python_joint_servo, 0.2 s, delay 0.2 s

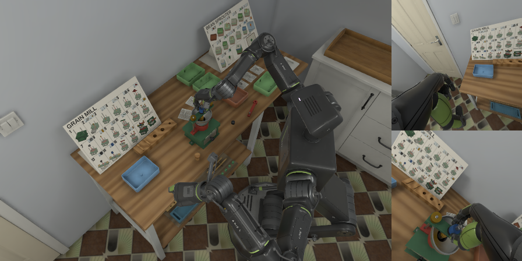R joints 131 35 -115 112 -97 84 -81, 485 -161 213, 2 -1 -100, 89 -46 2, 17, tips 14 31 124, 24 63 125, 6 64 125, -10 43 56, -22 42 51. L joints 148 70 -114 107 99 -79 51, 445 315 319, 4 -26 -96, -99 -17 1, 23, tips 16 -21 107, 17 -73 107, 7 -43 74, -10 -40 66, -21 -39 60. Torso joints 334. Base. Camera 313 724 1287, 13 -57 -81, -98 -21 -1
right.servo_j([2.284, 0.613, -1.999, 1.951, -1.698, 1.472, -1.407])
right.gripper.move(0.017)
right.move_thumb(0.014, 0.031, 0.124)
right.move_index(0.024, 0.063, 0.125)
right.move_middle(0.006, 0.064, 0.125)
right.move_ring(-0.010, 0.043, 0.056)
right.move_little(-0.022, 0.042, 0.051)
left.servo_j([2.581, 1.227, -1.992, 1.868, 1.735, -1.374, 0.893])
left.gripper.move(0.023)
left.move_thumb(0.016, -0.021, 0.107)
left.move_index(0.017, -0.073, 0.107)
left.move_middle(0.007, -0.043, 0.074)
left.move_ring(-0.010, -0.040, 0.066)
left.move_little(-0.021, -0.039, 0.060)
torso.move(0.334)
base.move(0.000, 0.000, 0.000)

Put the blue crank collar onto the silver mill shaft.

right.gripper.move(0.036)
right.move_thumb(0.015, 0.021, 0.124)
right.move_index(0.024, 0.072, 0.125)
right.move_middle(0.006, 0.073, 0.125)
right.move_ring(-0.010, 0.042, 0.059)
right.move_little(-0.022, 0.041, 0.054)
left.move_thumb(0.016, -0.020, 0.107)
left.move_little(-0.021, -0.039, 0.059)
base.move(0.000, 0.000, 0.001)
